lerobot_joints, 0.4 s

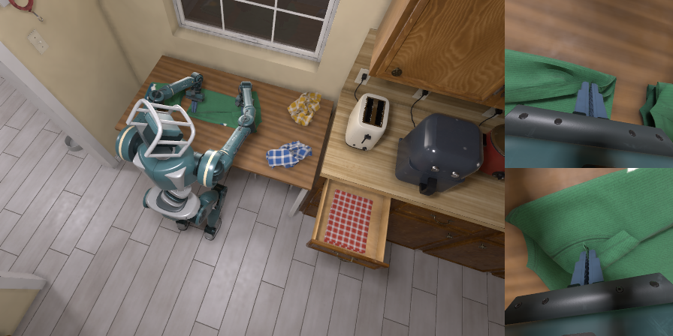R joints 88 15 -103 39 -75 93 -156, 585 -188 826, -23 0 -97, 1 100 0, 3. L joints 85 7 -105 34 -63 109 -152, 507 128 824, -58 -1 -81, -1 100 0, 4. Torso joints 314. Base. Camera -416 -548 2278, 41 12 -91, 31 -95 2
{"right_j1.pos": 88.5, "right_j2.pos": 14.6, "right_j3.pos": -103.4, "right_j4.pos": 38.8, "right_j5.pos": -74.8, "right_j6.pos": 92.6, "right_j7.pos": -156.4, "right_grip.pos": 3, "left_j1.pos": 85.1, "left_j2.pos": 6.6, "left_j3.pos": -105.4, "left_j4.pos": 34.2, "left_j5.pos": -62.8, "left_j6.pos": 108.6, "left_j7.pos": -151.8, "left_grip.pos": 3, "t1.pos": 313.5, "forward.pos": 0.0, "left.pos": 0.0, "turn_left.pos": 0.0}

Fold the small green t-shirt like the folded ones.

{"right_j1.pos": 89.7, "right_j2.pos": 16.9, "right_j3.pos": -103.3, "right_j4.pos": 43.8, "right_j5.pos": -74.7, "right_j6.pos": 92.7, "right_j7.pos": -153.8, "right_grip.pos": 1, "left_j1.pos": 86.0, "left_j2.pos": 9.1, "left_j3.pos": -105.2, "left_j4.pos": 39.7, "left_j5.pos": -62.8, "left_j6.pos": 106.7, "left_j7.pos": -149.2, "left_grip.pos": 1, "t1.pos": 313.3, "forward.pos": -0.2, "left.pos": 0.1, "turn_left.pos": 0.0}
